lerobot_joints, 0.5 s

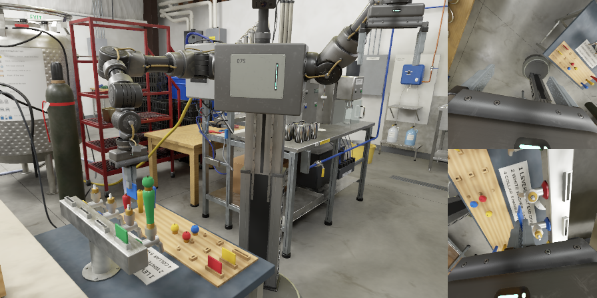R joints 93 36 -115 90 -66 3 -100, 548 -309 277, 0 1 -100, 90 -43 -1, 4. L joints -29 147 38 89 -84 47 125, 493 397 671, 0 0 -100, 0 -100 0, 110. Torso joints 915. Base. Camera 1350 267 655, -92 -30 -26, -31 95 1
{"right_j1.pos": 93.0, "right_j2.pos": 36.1, "right_j3.pos": -115.5, "right_j4.pos": 90.0, "right_j5.pos": -66.2, "right_j6.pos": 2.9, "right_j7.pos": -100.4, "right_grip.pos": 4, "left_j1.pos": -28.8, "left_j2.pos": 146.8, "left_j3.pos": 38.2, "left_j4.pos": 89.2, "left_j5.pos": -83.9, "left_j6.pos": 47.3, "left_j7.pos": 125.2, "left_grip.pos": 100, "t1.pos": 915.5, "forward.pos": 0.0, "left.pos": 0.0, "turn_left.pos": 0.0}

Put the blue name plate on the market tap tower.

{"right_j1.pos": 91.7, "right_j2.pos": 35.3, "right_j3.pos": -121.4, "right_j4.pos": 60.6, "right_j5.pos": -63.6, "right_j6.pos": 15.7, "right_j7.pos": -125.7, "right_grip.pos": 0, "left_j1.pos": -28.8, "left_j2.pos": 146.8, "left_j3.pos": 38.1, "left_j4.pos": 89.1, "left_j5.pos": -83.9, "left_j6.pos": 47.3, "left_j7.pos": 125.1, "left_grip.pos": 100, "t1.pos": 915.4, "forward.pos": 0.1, "left.pos": 0.0, "turn_left.pos": 0.0}
